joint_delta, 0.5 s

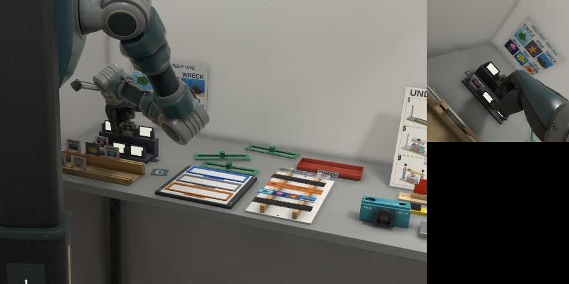R joints 28 23 -45 95 3 -73 51, 586 -75 94, 9 -3 -100, 99 -9 9, 7, tips 15 31 124, 16 63 126, 7 43 73, -10 40 65, -21 39 60. Torso joints 816. Base. Camera -1188 -323 651, 95 -2 -31, -1 -100 4

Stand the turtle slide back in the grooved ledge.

R501619485541681623320499t500499500i500500500m500500500r500501500l501500500 B500500500
